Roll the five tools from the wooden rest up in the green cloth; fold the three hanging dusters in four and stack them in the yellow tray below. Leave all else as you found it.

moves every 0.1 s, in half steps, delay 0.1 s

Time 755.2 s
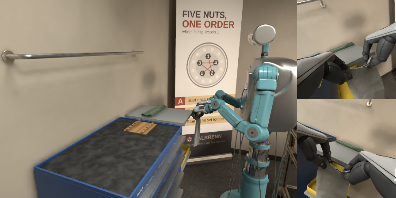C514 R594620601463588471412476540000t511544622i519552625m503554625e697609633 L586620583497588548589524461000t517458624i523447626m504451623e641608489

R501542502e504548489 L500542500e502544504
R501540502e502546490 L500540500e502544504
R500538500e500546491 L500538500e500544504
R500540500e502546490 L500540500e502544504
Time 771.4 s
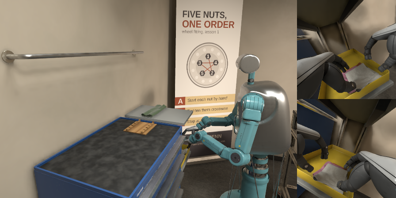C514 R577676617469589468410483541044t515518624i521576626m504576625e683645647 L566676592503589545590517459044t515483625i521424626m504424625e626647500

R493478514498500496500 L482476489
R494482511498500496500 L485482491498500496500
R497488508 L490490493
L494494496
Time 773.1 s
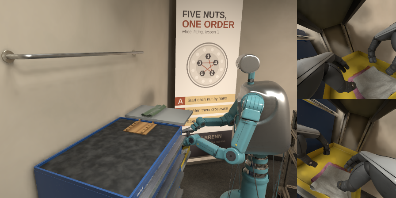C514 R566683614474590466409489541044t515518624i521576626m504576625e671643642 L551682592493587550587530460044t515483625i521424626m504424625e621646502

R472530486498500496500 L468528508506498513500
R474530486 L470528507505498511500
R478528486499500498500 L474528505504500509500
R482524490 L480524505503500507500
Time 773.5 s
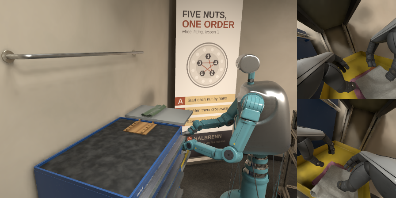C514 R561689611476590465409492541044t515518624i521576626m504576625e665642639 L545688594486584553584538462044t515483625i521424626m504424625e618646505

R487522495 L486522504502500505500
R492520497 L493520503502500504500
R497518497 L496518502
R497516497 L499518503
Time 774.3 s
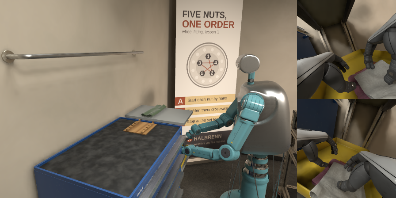C514 R558697610476590465409492541044t515518624i521576626m504576625e662642635 L543696595484583554583541462044t515483625i521424626m504424625e617645509

R497516499499500498500 L501516502
R497512499 L499512503
R500508500 L498510501
R500506500 L500506500
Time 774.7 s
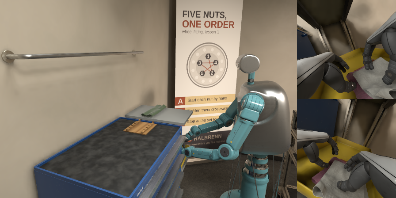C514 R558700609476590464409493541044t515518624i521576626m504576625e661641634 L542699596484583554583541462044t515483625i521424626m504424625e616645511

hold
hold
R500500500
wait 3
L500502500
R500502500
L500502500
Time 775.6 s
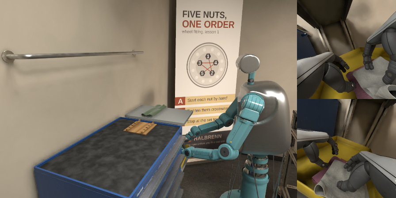C514 R558700609477590464409493541044t515518624i521576626m504576625e660641634 L543700596484583554583541462044t515483625i521424626m504424625e616645511

R500502500 L500502500
R498502501 L500502500
R496502502
R494500501 L500502500
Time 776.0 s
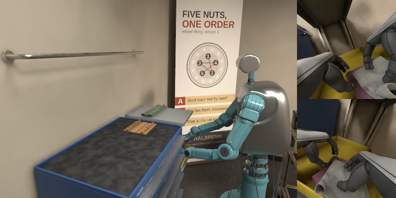C514 R558701609476590464409493541044t515518624i521576626m504576625e660641634 L543700596484583554583541462044t515482625i521424626m504424625e616645511

R494500501t500499500
R492500501
R492500501 Lt500501500
R493500503
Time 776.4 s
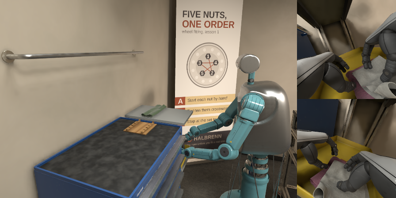C514 R556701610477590464409493541045t515517624i521576626m504576625e658640633 L543700596484583554583541462043t515482625i521424626m504424625e616645511

R493500503
R492500501
R492500501t500501500 Lt499502500
R495502502
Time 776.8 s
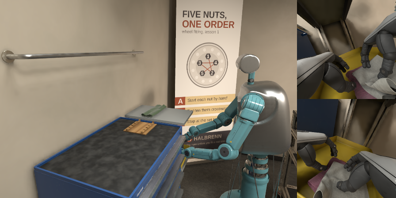C514 R555701610477590464409493541045t515517624i521576626m504576625e657639633 L543700596484583554583541462043t515482624i521424626m504424625e616645511

R495500502
hold
R498500501
hold
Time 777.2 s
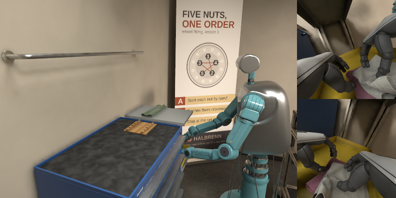C514 R554701611476590464409493541044t515517624i521576626m504576625e656639633 L543700596484583554583541462044t515482624i521424626m504424625e616645511

hold
Lt499502500
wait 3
R500498500 L500498500
R500494500 L500494500t499503500
R501488502 L499490498
R501484502 L499484498t500501500
R501480502 L499478498t500499500
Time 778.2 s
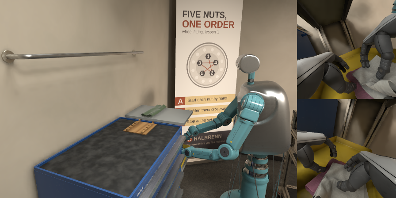C514 R554699611476590464409492541044t515517624i521576626m504576625e657639634 L543698595484583554583541462046t515485624i521424626m504424625e616645510

R503476501 L499474498t501498500
R503474503 L500474496499500498500
R507474506 L504474494498500495500
R513476509501498502500 L509476491496500491500t500499500
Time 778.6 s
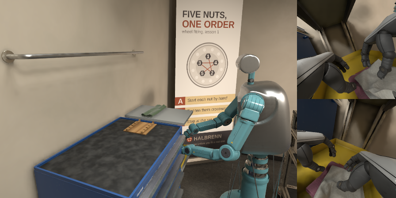C514 R555694611476590464409492541044t515517624i521576626m504576625e659640636 L543693595485583553584539462045t515483624i521424626m504424625e617645507

R518476510 L514476487495500489500
R518476511501500502500 L516476486494500487500
R518476511 L517476484494500487500
R521478512501500502500e522502525 L518478485493500485500
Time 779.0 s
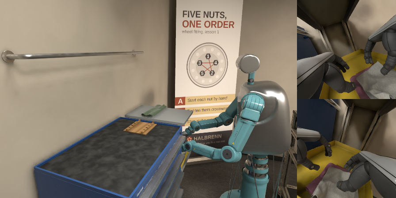C514 R558688614475590465409491541044t515517624i521576626m504576625e663641640 L546688592492586550587531461044t515483624i521424626m504424625e617645503

R521476512 L518478485493500485500e489492476
R518478511 L514480487494500487500
R515482509 L510484489496500491500
R511488506501500502500 L507488492497500493500
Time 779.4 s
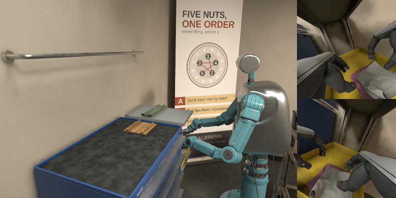C514 R562684616475590465409490541044t515517624i521576626m504576625e667641644 L550684589500589546589521460044t515483624i521424626m504424625e616644499

R507494506 L505492496498502495500
hold
R500498500
L500500500
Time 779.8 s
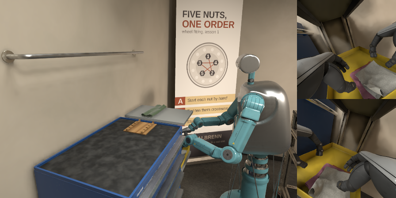C514 R564682617474590466409489541044t515517624i521576626m504576625e669642645 L551683588503589545590518459044t515483624i521424626m504424625e615643498

hold
L502500499
R498502501 L506500504497498499500
R497504503 L514498507495498498500
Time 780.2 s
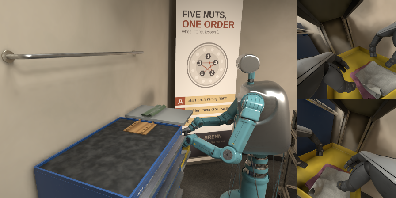C514 R563682617474590466409489541044t515517624i521576626m504576625e669642645 L551683588503590544590517459044t515483624i521424626m504424625e615643498

R496506506499500498500 L525498513490500498500
R495508509 L533498516488500497500
R493510510 L540496519485498496500
R492512510499500498500 L542498520483498497500
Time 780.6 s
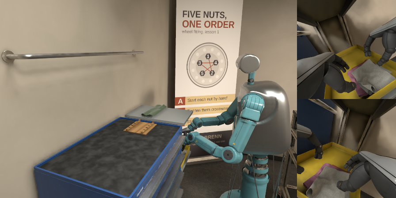C514 R562684619475590465409490541044t515517624i521576626m504576625e667641646 L558682591505593537590512459044t515483624i521424626m504424625e618645502

R492512510 L543498522485500496500
R493510510 L542496520484500494500
R493510510 L542496520482498495500
R492512512499500498500 L543496522483498497500e497500528
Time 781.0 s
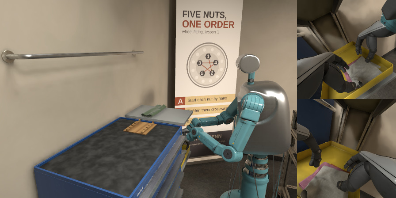C514 R561686621475590465409491541044t515517624i521576626m504576625e666640646 L567681595507596525591504459044t515483624i521424626m504424625e620647509

R493512510 L540498521485500496500e482494519
R493512508 L534500517487500495500e476492515
R494514505 L527506516489500496500e482494515
R495518504 L517510514493500499500e488496512
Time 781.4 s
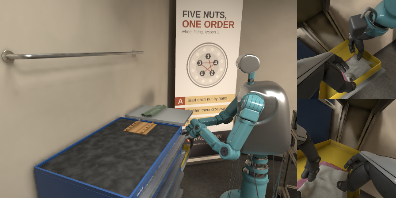C514 R559689622476590465409492541044t515517624i521576626m504576625e664639646 L574682598510598516591498459044t515483624i521424626m504424625e617646512

R498522501 L511516510e495498509
R499522498 L506518508
R498524496 L503520507
R497522497 L503520507
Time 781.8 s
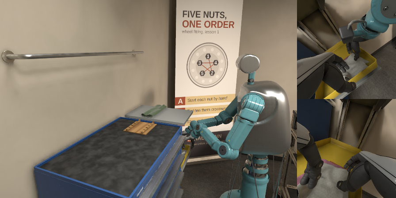C514 R559694622476590464409492541044t515517624i521576626m504576625e663640644 L576685600510598514591497459044t515483624i521424626m504424625e617645514

R497522499 L502518505
R500520500 L501518502
R500520500 L500518500
R499518498 L500518500
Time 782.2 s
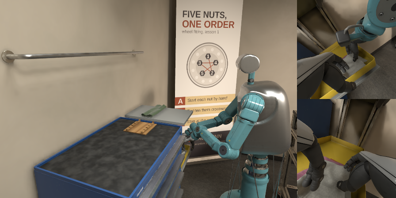C514 R559698622476590465409492541044t515517624i521576626m504576625e662640643 L576689601510598514591497459044t515483624i521424626m504424625e618646514

R499516498 L499516498
R500512500 L498512495
R500508500 L496510491
R500506500499502498500 L495506489
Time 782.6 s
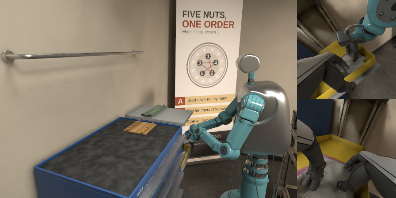C514 R558701622476590465409492541044t515517624i521576626m504576625e661640641 L576692600510598515591497459044t515483624i521424626m504424625e618646514

L495504489
R500504500 L495504489
L494504487
L494506487
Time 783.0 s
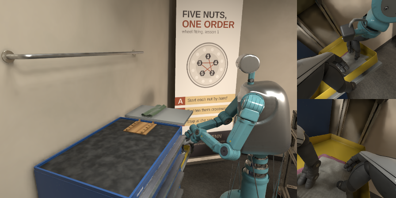C514 R558701622476590464409493541044t515518624i521576626m504576625e661640641 L575693598510598515591497459044t515483624i521424626m504424625e618646511

R500502500t500499500 L495508489
L496508491
Rm500501500 L496508491
L496510491e507502497
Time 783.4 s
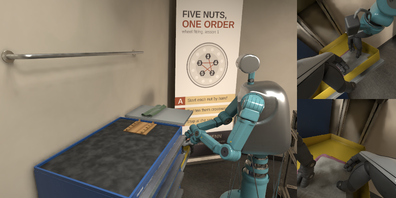C514 R558701622476590464409493541044t515517624i521576626m504576625e661640641 L574695595510598515591497459044t515483624i521424626m504424625e618646510

L496510491e508502499
Rt499500500 L497510493
L497510493
L496510495
